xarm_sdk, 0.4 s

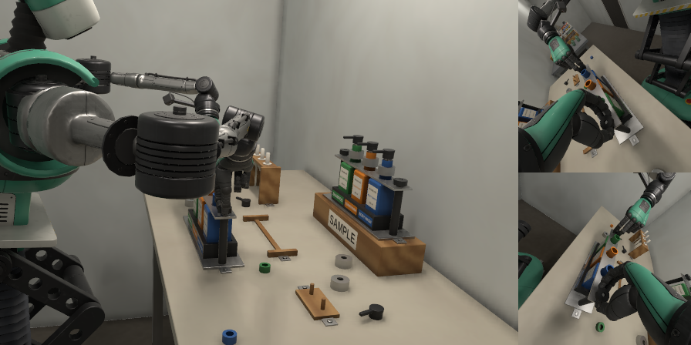R 399 -143 935, 0 -1 -100, 33 94 -1, 21, tips 16 29 124, 23 64 125, 6 66 125, -10 41 57, -22 42 51. L 462 125 935, -1 1 -100, 32 95 1, 21, tips 15 -28 124, 24 -64 125, 6 -65 125, -10 -41 58, -21 -40 53. Base. Camera -45 -1045 1293, 48 83 -27, 87 -49 6
right.set_servo_cartesian([399.2, -142.6, 934.6, -179.7, 0.0, 160.6])
right.set_gripper_position(187)
right.move_thumb(15.5, 28.8, 124.1)
right.move_index(23.4, 63.9, 125.0)
right.move_middle(6.4, 65.9, 125.3)
right.move_ring(-10.2, 41.5, 56.9)
right.move_little(-21.8, 41.6, 51.2)
left.set_servo_cartesian([461.8, 125.4, 934.8, 179.6, -0.5, 161.6])
left.set_gripper_position(190)
left.move_thumb(15.4, -28.3, 124.0)
left.move_index(24.4, -64.3, 125.2)
left.move_middle(5.6, -65.2, 125.4)
left.move_ring(-9.7, -41.1, 58.0)
left.move_little(-21.2, -40.1, 52.5)
base.move(0.0, 0.0, 0.0)

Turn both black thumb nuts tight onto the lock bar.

right.set_servo_cartesian([400.7, -143.5, 935.1, -180.1, 0.2, 137.9])
right.set_gripper_position(57)
right.move_thumb(16.3, 40.3, 120.4)
right.move_index(22.2, 58.2, 123.2)
right.move_middle(6.0, 58.6, 122.8)
right.move_ring(-10.6, 41.8, 56.7)
right.move_little(-21.3, 41.0, 51.6)
left.set_servo_cartesian([462.1, 124.4, 934.8, 180.1, -0.4, 114.6])
left.set_gripper_position(64)
left.move_thumb(14.4, -36.2, 122.0)
left.move_index(23.0, -59.4, 124.2)
left.move_middle(6.6, -59.0, 123.4)
left.move_ring(-10.6, -42.5, 56.2)
left.move_little(-21.1, -40.8, 51.3)
base.move(0.0, -0.1, 0.0)
